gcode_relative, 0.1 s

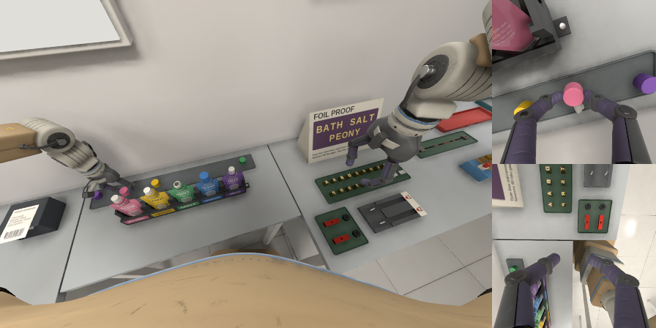R 308 -277 300, 0 0 -100, -96 -26 0, 41, tips 0 -29 146, 0 28 147. L 375 486 52, 0 0 -100, -3 100 0, 25, tips 0 20 146, 0 -21 146. Base. Head 0 55. Camera 90 1 643, 57 0 -82, 0 -100 0

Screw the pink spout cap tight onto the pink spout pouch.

T1 G91 G1 X0.0 Y0.0 Z0.0 A0.0 B0.0 C0.0 S40.8
T2 G91 G1 X-5.7 Y-2.7 Z14.5 A0.0 B-0.1 C8.7 S10.2
